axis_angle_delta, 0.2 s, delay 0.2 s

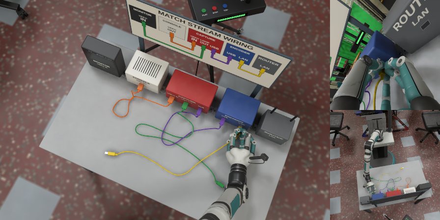R 814 -175 49, 94 24 -24, -30 25 -92, 7, tips 0 -12 141, 9 -4 140, 4 6 139, -5 15 143, -12 -9 143. Base. Camera 386 -43 1403, 27 13 -95, 43 -90 0

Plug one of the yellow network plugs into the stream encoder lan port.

position: 0.1 -0.1 -0.1; rotation: -0.18 0.71 -0.68 0.2; gripper: 1.9; thumb: 0.0 -0.8 0.5; index: 1.0 -0.2 0.5; middle: 0.5 0.9 0.6; ring: -0.6 0.0 0.2; little: -0.4 0.4 0.2
base: 0.0 0.0 0.0
